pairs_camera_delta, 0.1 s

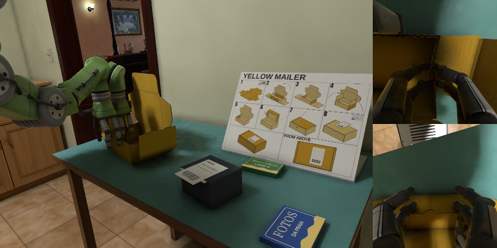R -286 59 973, 8 95 29, -58 -19 79, 79, tips 18 -48 146, 18 48 147, -18 48 147, -18 -48 147. L -260 42 1111, 9 95 30, -58 -20 79, 0, tips 18 -1 144, 18 -14 143, -18 -6 140, -18 7 140. Base. Camera 388, -8 -95 -29

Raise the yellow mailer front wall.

R: position x=-3 y=-1 z=-2 rotation rx=+0.0 ry=+0.0 rz=+0.0 grip=-1 thumb thumb_x=+0 thumb_y=+1 thumb_z=+0 index index_x=+0 index_y=-1 index_z=+0 middle middle_x=+0 middle_y=+0 middle_z=+0 ring ring_x=+0 ring_y=+1 ring_z=+0 | L: position x=-1 y=+6 z=+1 rotation rx=-0.5 ry=-0.2 rz=+0.6 thumb thumb_x=+0 thumb_y=-19 thumb_z=-12 index index_x=+0 index_y=+21 index_z=-10 middle middle_x=+0 middle_y=+16 middle_z=-9 ring ring_x=+0 ring_y=-15 ring_z=-8 | base forward=+0 left=+0 turn_left=+0.0
